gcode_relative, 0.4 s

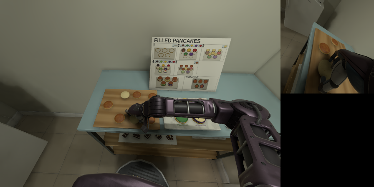R 343 112 16, 0 0 -100, 28 96 0, 32, tips 13 9 91, 13 70 92, 5 37 62, -8 34 55, -18 33 50. Base. Camera 124 20 508, 61 18 -77, 28 -96 0

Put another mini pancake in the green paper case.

G91 G1 X0.1 Y0.2 Z-2.4 A0.0 B0.0 C0.0 S15.4
M100 (thumb) 0.4 4.9 -0.6
M100 (index) 0.9 -5.7 -1.1
M100 (middle) 0.0 0.0 -2.6
M100 (ring) 0.1 -0.1 -1.5
M100 (little) 0.3 0.0 -2.0
